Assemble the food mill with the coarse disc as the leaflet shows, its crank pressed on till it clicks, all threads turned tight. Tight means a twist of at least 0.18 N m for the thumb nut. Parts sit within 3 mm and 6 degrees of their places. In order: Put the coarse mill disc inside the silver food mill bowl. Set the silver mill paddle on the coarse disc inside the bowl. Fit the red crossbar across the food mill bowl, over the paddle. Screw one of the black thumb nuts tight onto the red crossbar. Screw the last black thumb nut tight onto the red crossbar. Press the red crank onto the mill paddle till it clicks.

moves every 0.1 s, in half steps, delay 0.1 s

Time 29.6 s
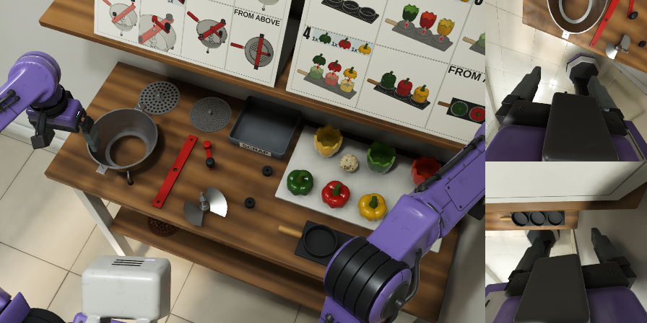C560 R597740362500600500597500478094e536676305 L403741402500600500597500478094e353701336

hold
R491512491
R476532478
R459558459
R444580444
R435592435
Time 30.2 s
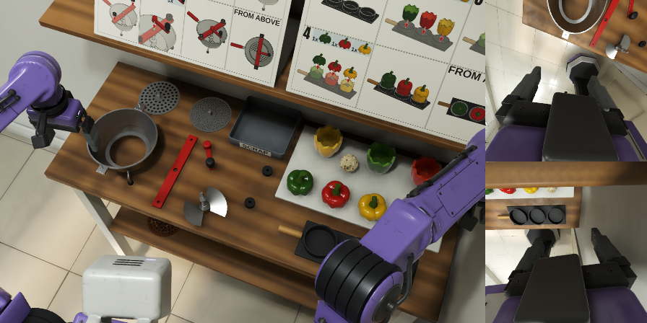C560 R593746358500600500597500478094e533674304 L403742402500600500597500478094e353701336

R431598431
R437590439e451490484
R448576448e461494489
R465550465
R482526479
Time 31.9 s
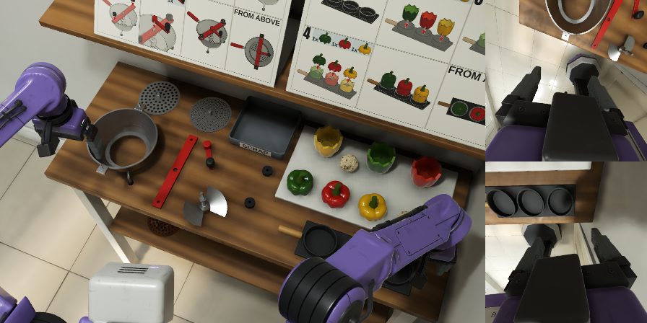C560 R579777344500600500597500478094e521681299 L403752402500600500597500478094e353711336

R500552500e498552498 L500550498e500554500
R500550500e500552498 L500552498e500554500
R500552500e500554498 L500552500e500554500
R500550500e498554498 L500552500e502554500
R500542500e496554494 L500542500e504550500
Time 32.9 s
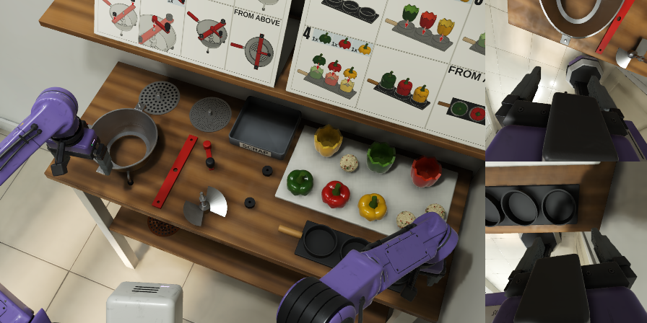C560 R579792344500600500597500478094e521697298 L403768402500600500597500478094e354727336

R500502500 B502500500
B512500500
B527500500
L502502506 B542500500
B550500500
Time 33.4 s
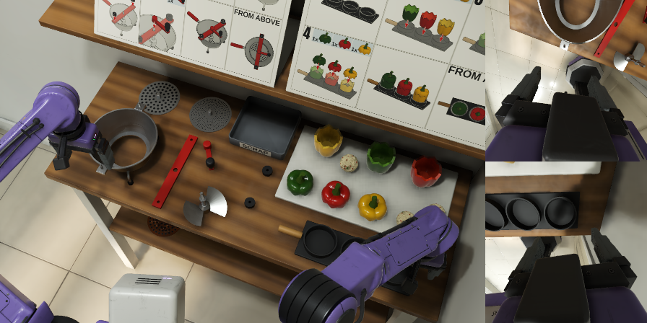C560 R581792352500600501597500478094e523697308 L405767411500600501597500478094e356727345

B550500499
B541500499
B525500500
hold
hold
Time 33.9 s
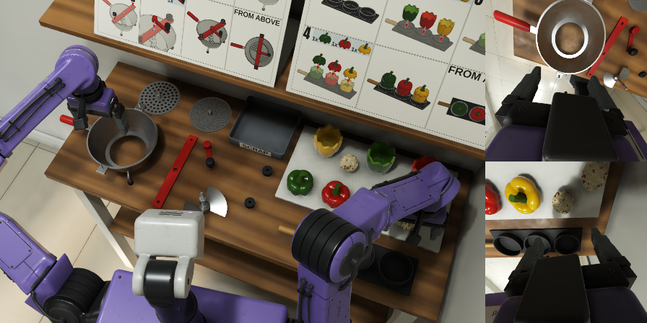C560 R585793371500600499597500478094e527697324 L409768429500600499597500478094e360727362

hold
hold
hold
hold
hold
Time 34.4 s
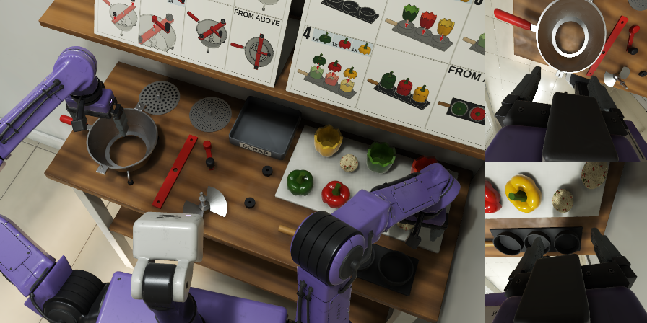C560 R585793370500600500597500478094e527697324 L409768428500600500597500478094e359727362

hold
hold
hold
L511520533510494497460
L521542569522486496460
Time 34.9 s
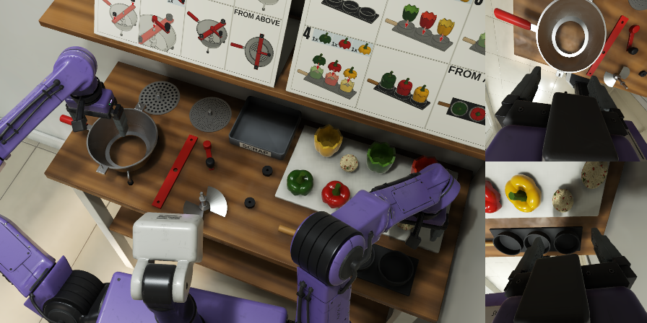C560 R585792369500600500597500478094e527697324 L409768429500600501598500478094e360727362

L532568608536478495460
L540582631544472495466e524528548
L543588645548470494500
L545586649548464496500
L553576646542454501500
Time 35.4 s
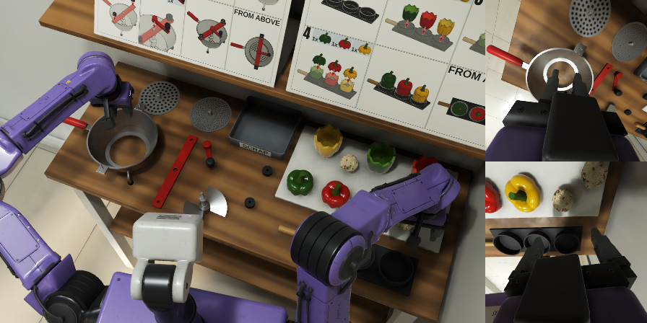C560 R585792369500600500597500478094e527697324 L417784455500596528600501498030e366731372

L563566638534440503500e620502579
L573556617524428504500e649508581
L575556595516422503500
L557566570510436501500
L532574554508456499500
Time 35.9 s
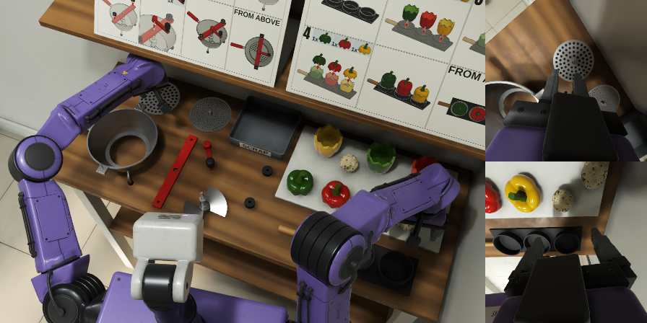C560 R585793370500600500597500478094e527697324 L430797478480591537590501544030e395734388

L511558533
L499534518504490500500
hold
hold
hold
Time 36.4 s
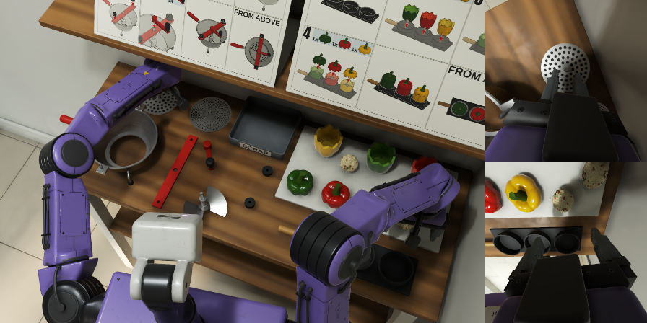C560 R585792369500600500597500478094e527697324 L431805482477590537585500553030e402739391

L502500500
L498510504
L495528512
L491542517
L490548521
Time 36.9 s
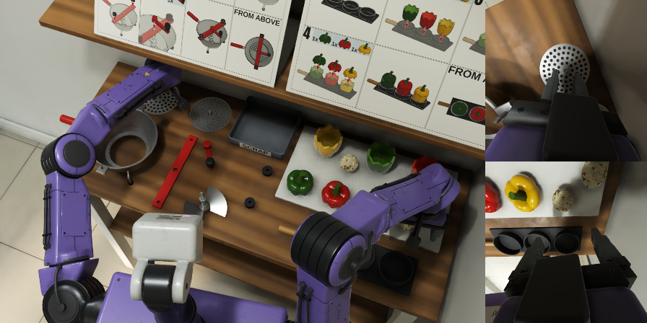C560 R585792369500600500597500478094e527697324 L430808484476590537585500553030e403741392

L489538517
L493524511
L496510502500500500470
hold
L500500500
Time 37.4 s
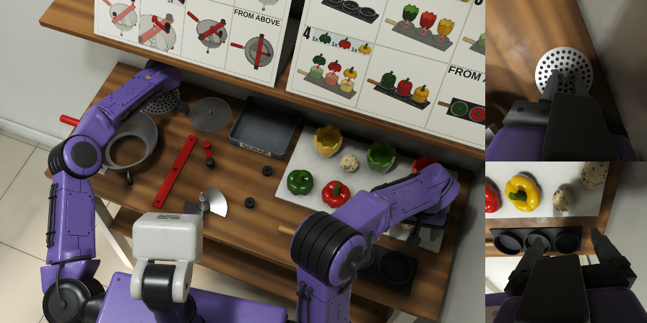C560 R585792369500600500597500478094e527697324 L429813486476590537585500553011e404745393

hold
hold
hold
L498466500e490492495
L492432501502502500500
L470400498504508502500
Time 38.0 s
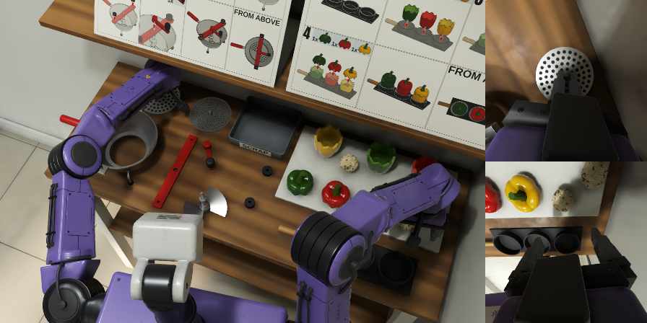C560 R585793370500600500597500478094e527697324 L429811486476590537585500553011e404745393

L441394492508514503500
L404406483511522507500
L381424469513524507500e367452440
L385436441510520505500e358460427
L409444411e367468418
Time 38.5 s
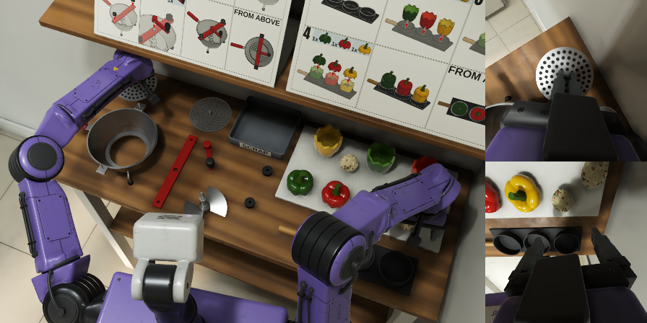C560 R585793370500600500597500478094e527697324 L410791482479586547591500541011e382732383

L449452378498498500500e393466414
L481464353492488497500e416470418
L514488342488482497500e442472428
L532514345486480495500e464474445
L540552367488480495500e483484467
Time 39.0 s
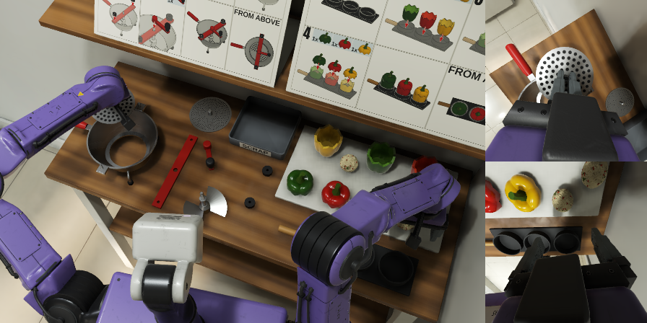C560 R585793369500600500597500478094e527697324 L407785453478587544589499546011e364726366

L536582397490482497500e495494490
L525604434492488499500e503510512
L515606463
L507576483
L504540494
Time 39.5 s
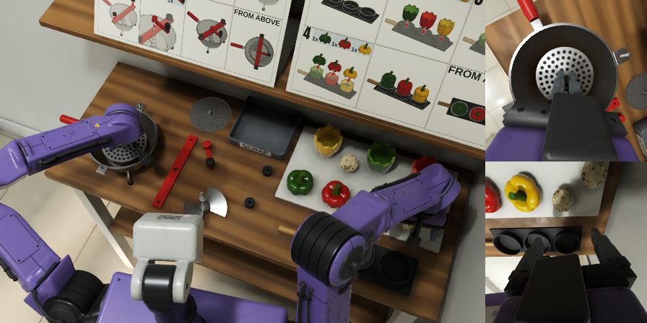C560 R585793370500600500597500478094e527697324 L412803439476590537585501553011e364727367

L502512498500500498500
L500502498
hold
hold
L500500500
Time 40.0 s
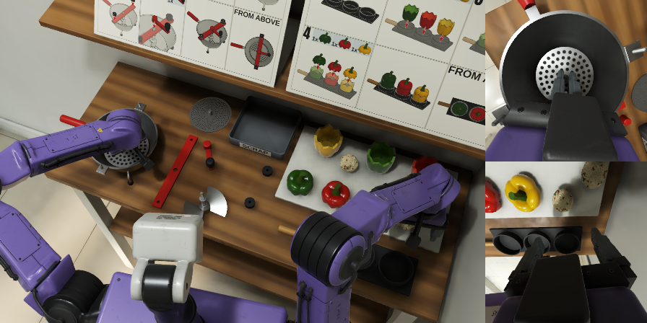C560 R585792369500600500597500478094e527697324 L412805439477590537585500553011e364727367

L500502500
L500506500500500502500
L500510500
L500514500
L500514502
L500510500
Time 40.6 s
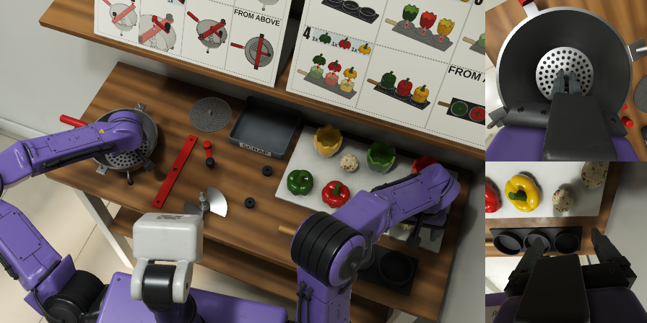C560 R585793369500600500597500478094e527697324 L412807439476590537585501553011e365728368

hold
hold
hold
L500500500500500500515
hold
L500498500
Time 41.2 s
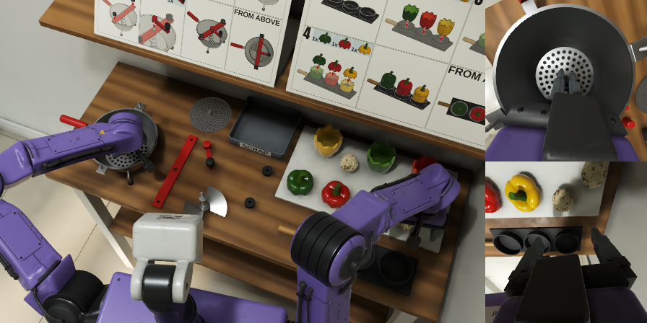C560 R585792369500600500597500478094e527697324 L412807439477590537585500553026e365728368

L502492498
L509470487
L518442475e498480480
L533408455498502498500e500466468
L550390440494504498506e507456463
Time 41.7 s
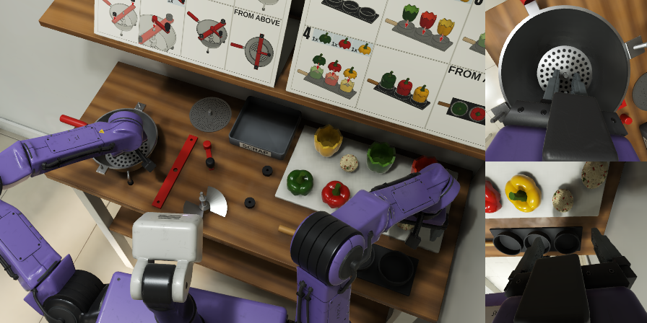C560 R585793370500600500597500478094e527697324 L414802436477590537585500553026e364725365

L576400424487508493500e522450470
L602424414479512490500e535452483
L623452406473516486500e548458500
L637470401467520484500e557464512
L643480397465522483500e566468519
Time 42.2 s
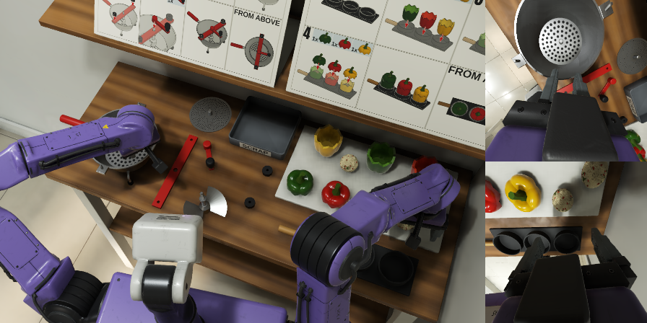C560 R585792369500600500597500478094e527697324 L432785420485595528589500546032e371715362

L643482397463524483500e570474525
L637488399463522485500e572480529
L625500408467520486500e571490533
L595526431473514490500e557502534
L563548455483510491500e539512533
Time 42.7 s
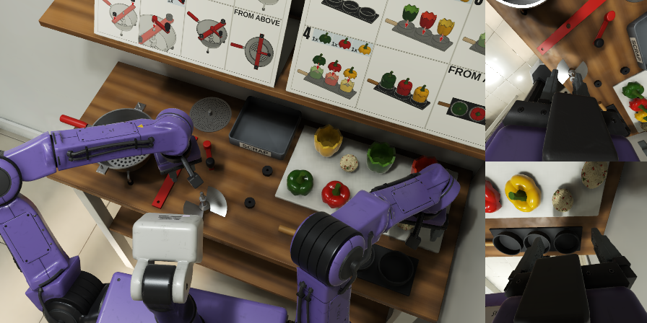C560 R585792369500600500597500478094e527697324 L460782400497600506595501532032e386711368

L530546476490506495500e520514525
hold
L504510498
hold
hold
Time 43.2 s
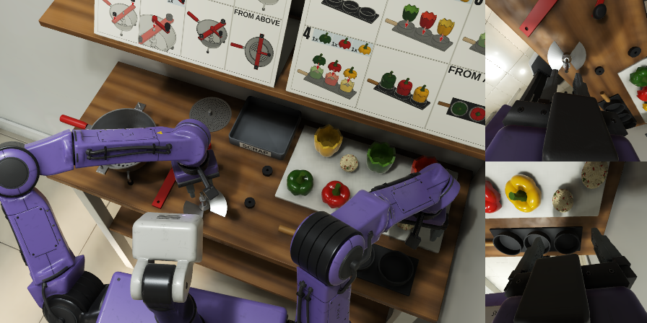C560 R585792369500600500597500478094e527697324 L466789396500600500596500529032e388713371

L500500500
L500514500
L500538502
L500558502
L500562502e508518521
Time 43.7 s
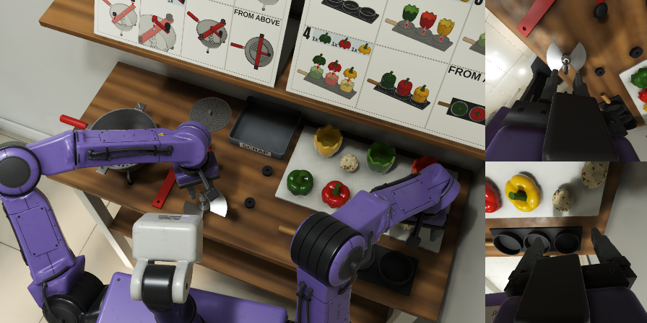C560 R585792369500600500597500478094e527697324 L466794396500600500596500529032e389714372

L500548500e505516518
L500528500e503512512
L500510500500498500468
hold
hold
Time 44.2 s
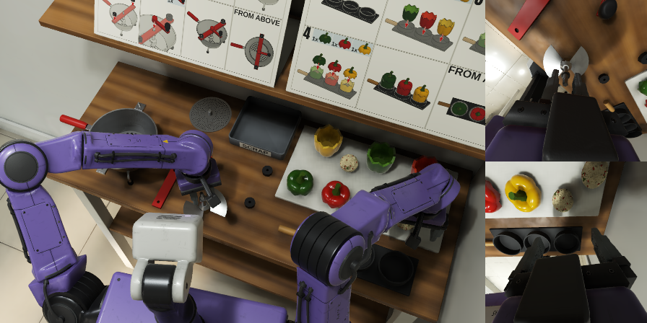C560 R585792369500600500597500478094e527697324 L466800396500600500596500529009e390716374

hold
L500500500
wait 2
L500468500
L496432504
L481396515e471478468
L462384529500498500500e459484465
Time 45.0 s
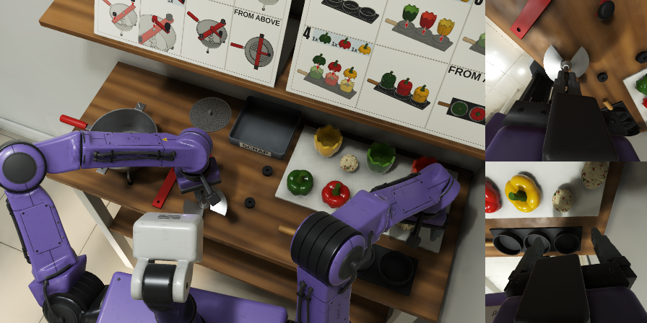C560 R585793370500600500597500478094e527697324 L466794397500600500596500529010e388714371

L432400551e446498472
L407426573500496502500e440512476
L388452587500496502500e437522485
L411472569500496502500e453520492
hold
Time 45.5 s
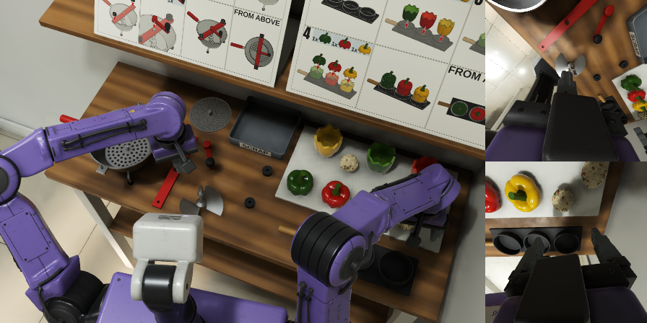C560 R585793369500600500597500478094e527697324 L452777408500600500595499531000e379715367

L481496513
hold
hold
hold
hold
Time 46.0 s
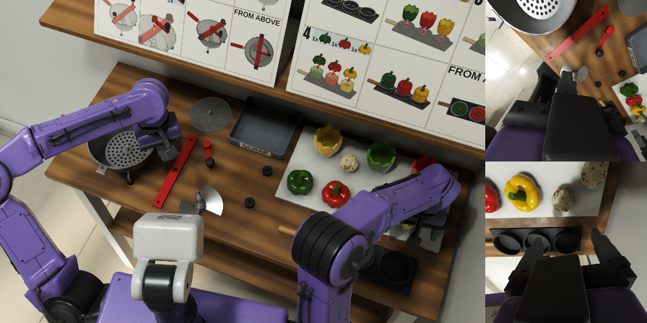C560 R585793369500600500597500478094e527697324 L445775412500600500595500532000e375716366

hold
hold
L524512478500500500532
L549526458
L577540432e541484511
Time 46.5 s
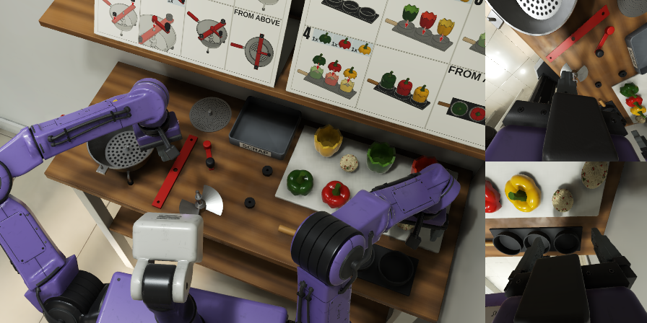C560 R585792369500600500597500478094e527697324 L447776411500600500595500532019e377715367

L590548423e551484514
L577558434
L555560452
L528544476
L511524489
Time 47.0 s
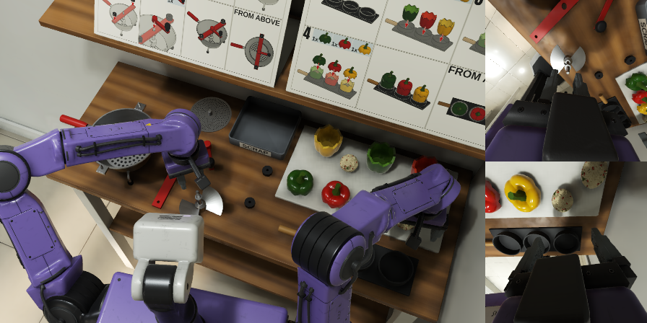C560 R585793369500600500597500478094e527697324 L462787398499600500595501532032e386713370

hold
L500500498500500498500
hold
hold
L502526500
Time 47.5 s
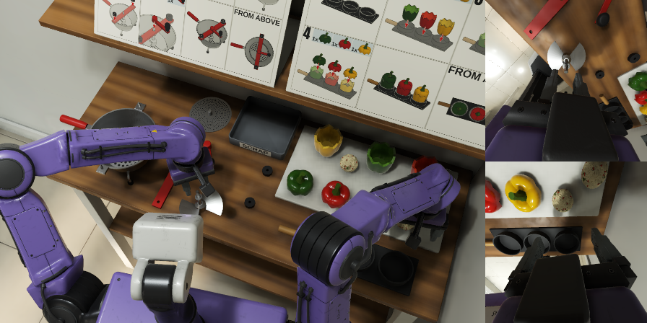C560 R585792369500600500597500478094e527697324 L463789398500600500595500532032e386713370

L502552498e506516520
L502566498
L500558498
L500536500
L500518498500500500468
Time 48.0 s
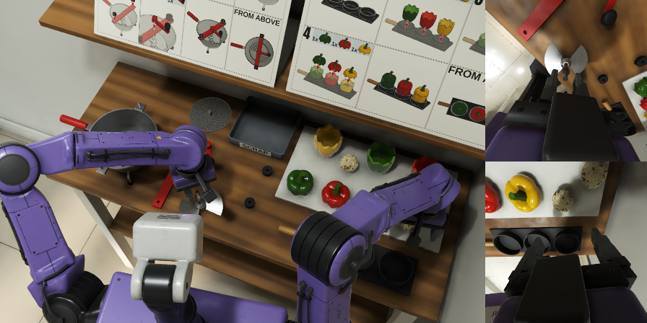C560 R585793370500600500597500478094e527697324 L463798397500600500595500532032e388716374

hold
L500502500
hold
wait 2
L500468500
L496434502e486486479
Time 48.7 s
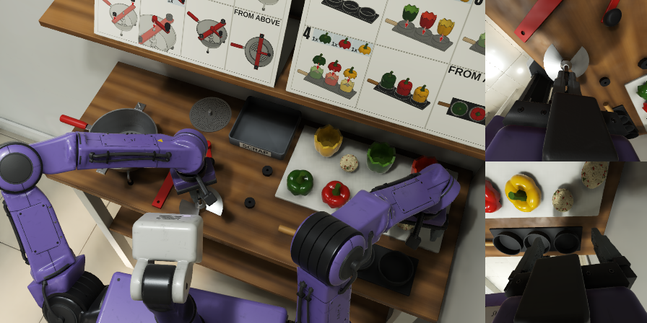C560 R585792369500600500597500478094e527697324 L463800397500600500595500532009e388716373

L485398513e473480468
L466384527500498500500e463484465
L438396551e451494468
L411420573500496500500e444508474
L392446588500494500500e439522483
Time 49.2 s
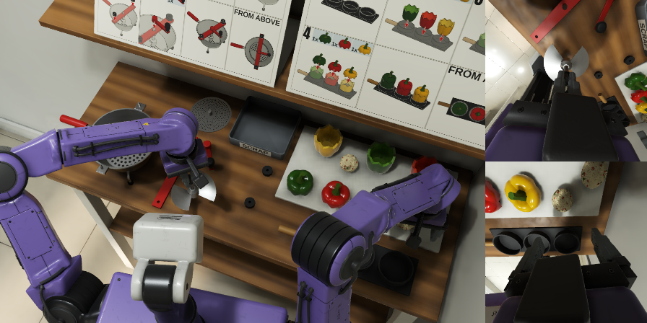C560 R585792369500600500597500478094e527697324 L457780402500600500594500533009e380714367

L381462597e443528488
L377474598500494502500e449532494
L375484600502494502500e456534499
L377494600500494502500e462536505
L379504597500494502500e471536508
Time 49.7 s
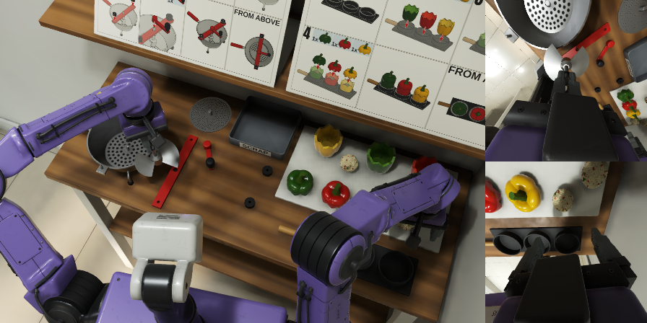C560 R585792369500600500597500478094e527697324 L433773422501600500593499537009e369720366

L392522586e477538512
L411544569500496500500
L441564547
L466574527
L483560511
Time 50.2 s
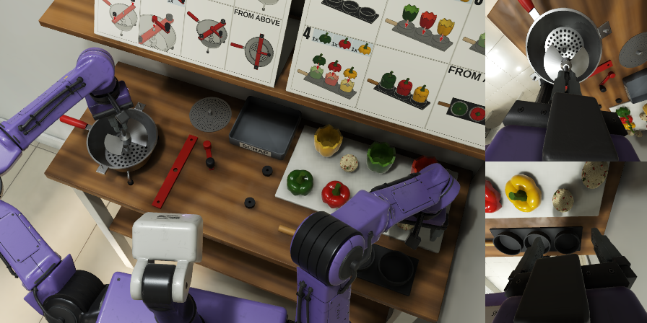C560 R585792369500600500597500478094e527697324 L414781437501600499592499539009e365728369

hold
hold
hold
hold
hold
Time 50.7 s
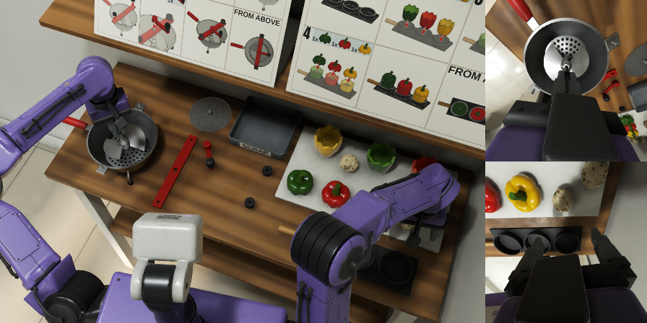C560 R585792370500600500597500478094e527697324 L412787438501600500592500539009e364729369

L500500500
L500504498502500502500
L502506498
L502510498
L500512498
L500514498
L500512500
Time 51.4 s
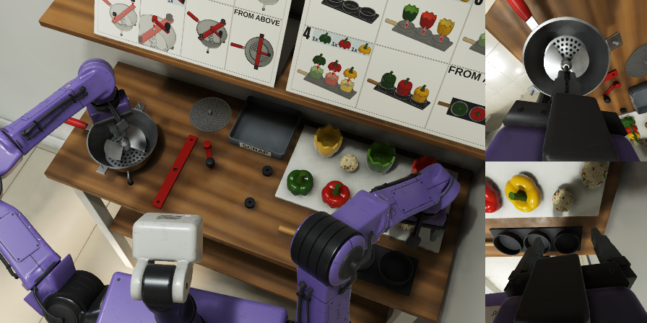C560 R585792369500600500597500478094e527697324 L412788438500600501592500539009e364730369

L500512500
L500512500
L500514498
L500514498
L500514500
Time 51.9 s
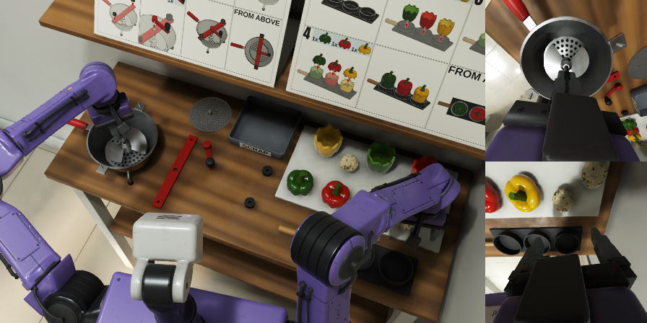C560 R585792369500600500597500478094e527697324 L412791438500600501592500539009e364731369

L500510500
hold
hold
L500500500500500500517
Le496506502
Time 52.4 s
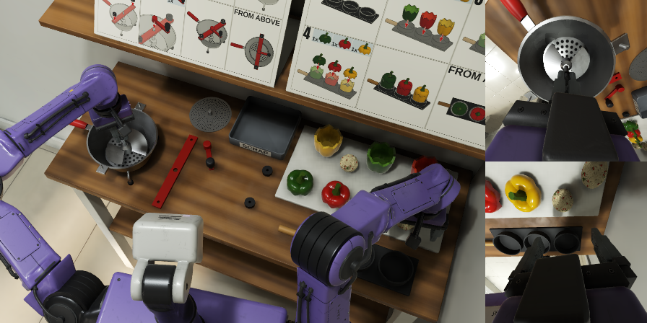C560 R585792369500600500597500478094e527697324 L412793438500600501592500539011e364731369

L500498500
L500492500
L500472500
L502450498
L511444485500510500500
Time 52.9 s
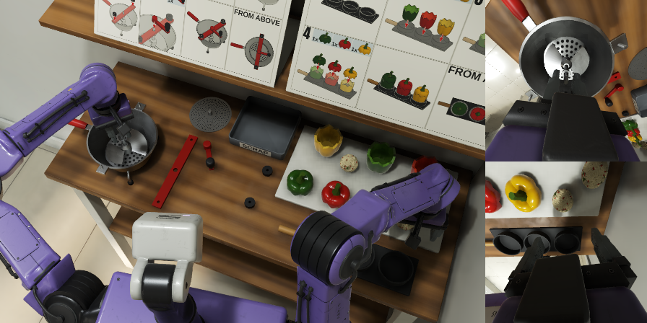C560 R585792370500600500597500478094e527697324 L412789438500600501592500539026e364730369

L524456466500522500514
L547486434500544500500e487500485
L569514406498562500500e479512488
L583532383498578500500
L591542375498586500500
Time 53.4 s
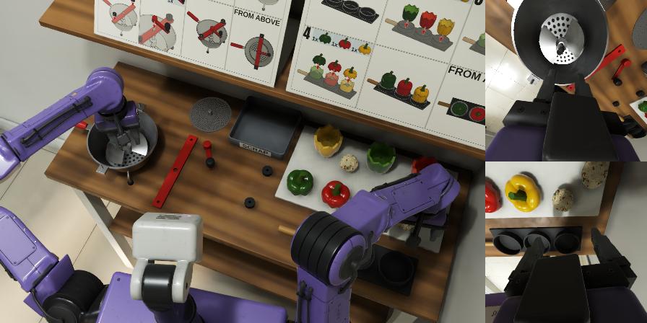C560 R585792369500600500597500478094e527697324 L422787424500600501600500508040e361730366

L583552383498580500500
L571564400498568500500
L549586430498548498500e502528522
L529596458498530498500e502536526
L513578481
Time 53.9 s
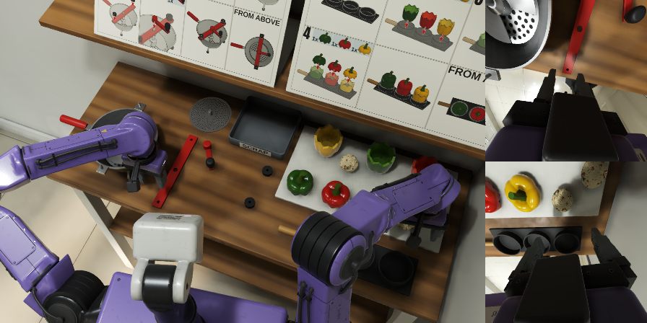C560 R585792369500600500597500478094e527697324 L436801405500600500593500464040e361734369

hold
L502514498
hold
hold
hold
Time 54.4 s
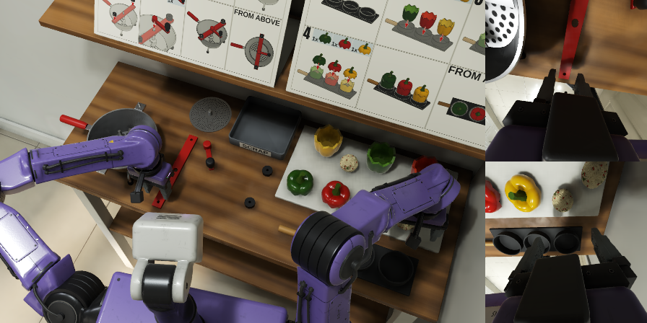C560 R585792369500600500597500478094e527697324 L437806405500600500593500462040e361736371

L500522500
L500542500
L500556500
L500554500
L500536500
L500518500502500500460
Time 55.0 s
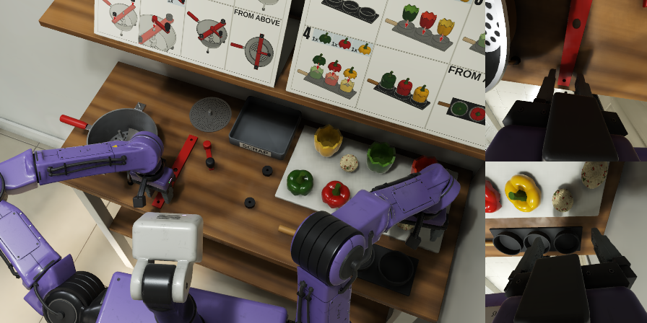C560 R585792369500600500597500478094e527697324 L437815405500600499593500462040e362738373

hold
L500502498
hold
hold
hold
L500470500e495496492
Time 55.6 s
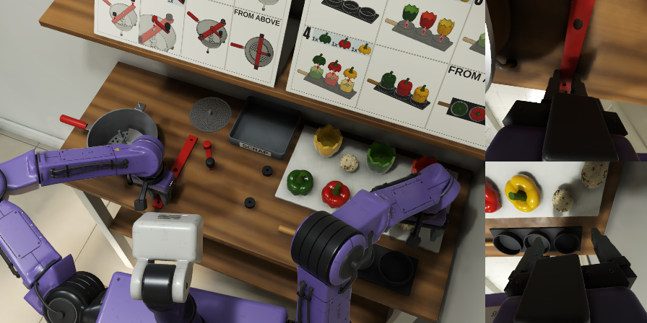C560 R585792369500600500597500478094e527697324 L437816405500600500593500462025e362738373

L498436500e493486485
L492396505e488474473
L483376507500502500500e485468465
L461382517e475480460
L436400527500504500500
